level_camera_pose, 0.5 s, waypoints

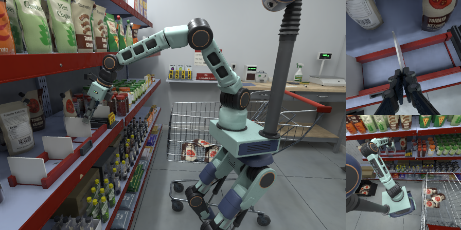R -377 296 813, -50 87 3, 7 0 100, 3. Base. Camera 1317, 1 32 95, 100 -2 0
R406574453450587503507500600003 B500500500

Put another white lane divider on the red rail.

R406577453450587503507500600000
